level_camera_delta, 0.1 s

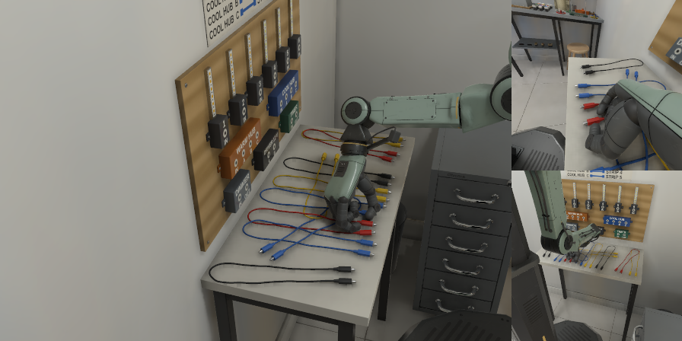R 204 780 983, 35 91 -24, -77 13 -63, 12, tips 23 34 128, 24 78 130, 8 53 90, -13 49 80. Base. Camera 780, -3 53 85, 100 6 0

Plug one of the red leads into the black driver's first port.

R502501500500500499491t500508497i501493498m500500496r500500497 B500500500
